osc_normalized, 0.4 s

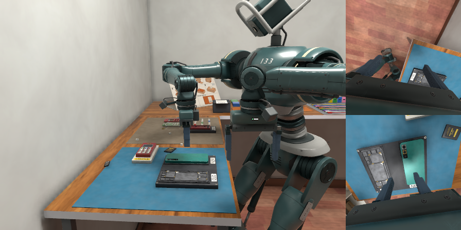R 416 0 110, 0 0 -100, -42 -91 0, 54. L 359 297 151, 0 1 -100, 90 -43 0, 110. Base. Camera 788 840 429, -35 -91 -23, -93 36 -4

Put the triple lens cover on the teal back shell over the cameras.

[0.000, 0.000, 0.000, 0.000, 0.000, 0.000, 0.02, 0.000, 0.000, 0.000, 0.000, 0.000, 0.000, -1.00, 0.222, 0.344, 0.229]
